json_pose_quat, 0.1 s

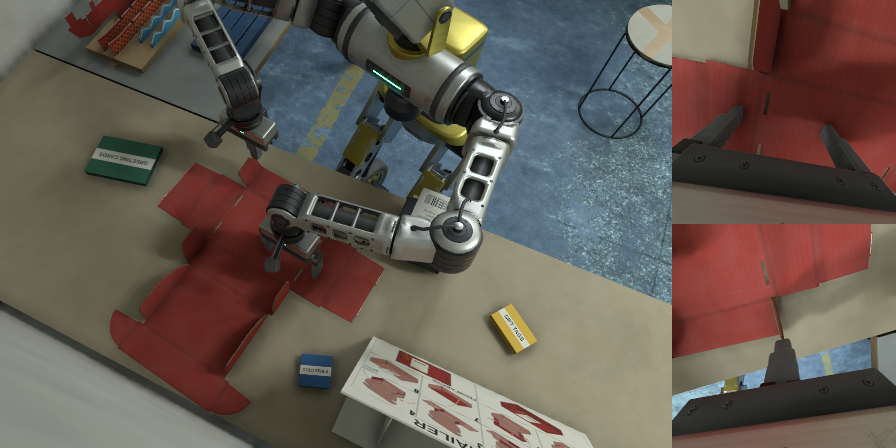R 369 -146 71, 0 0 -100, 19 -98 0, 0. L 481 72 16, 9 2 -100, 19 -98 0, 109. Base. Camera 696 413 990, -31 -30 -90, -68 73 -1
{"right": {"position": [0.369, -0.146, 0.071], "rotation": [0.002, 0.995, 0.095, -0.002], "gripper": 0.000}, "left": {"position": [0.481, 0.072, 0.016], "rotation": [0.006, -0.995, -0.093, -0.046], "gripper": 0.109}, "base": [0.000, 0.000, 0.000]}

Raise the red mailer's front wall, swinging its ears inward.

{"right": {"position": [0.394, -0.142, 0.080], "rotation": [0.002, 0.996, 0.094, -0.001]}, "left": {"position": [0.480, 0.072, 0.004], "rotation": [0.015, -0.995, -0.092, -0.043], "gripper": 0.110}}
